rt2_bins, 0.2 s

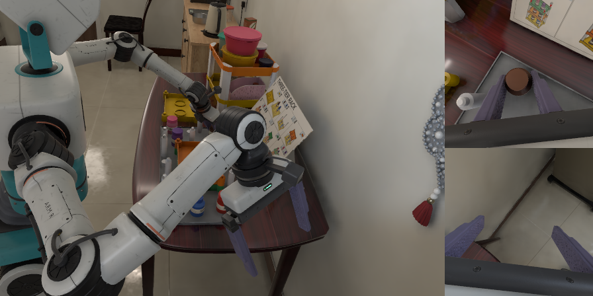R 427 -546 1110, 33 -26 -91, -94 -22 -27, 128. L 683 249 816, 47 17 -86, 34 -94 0, 45. Base. Camera 94 -864 1626, 41 71 -58, 90 -42 12

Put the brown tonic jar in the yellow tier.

0 128 128 128 128 128 128 0 128 129 145 128 128 128 187 128 128 128
